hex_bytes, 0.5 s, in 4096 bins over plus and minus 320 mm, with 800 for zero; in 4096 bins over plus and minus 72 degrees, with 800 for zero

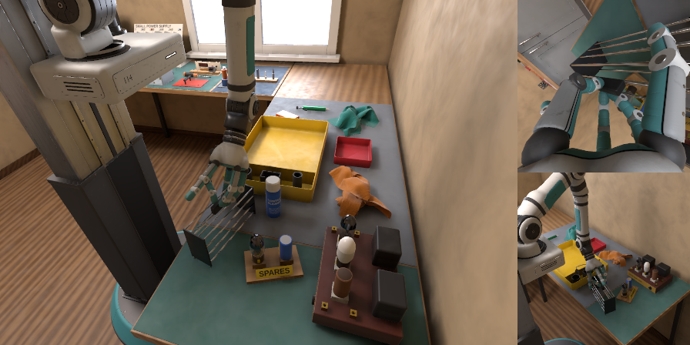R -127 492 518, -27 75 -61, 93 4 -36, 8, tips 0 -13 145, 90 -30 144, 5 11 146, -6 9 146, -99 -33 140. Base. Camera 632, -4 62 79, 100 6 0

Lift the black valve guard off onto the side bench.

804802803800800800EAA80D71C8A18027F57FD8458CD88E7808D78CC800800800800800800
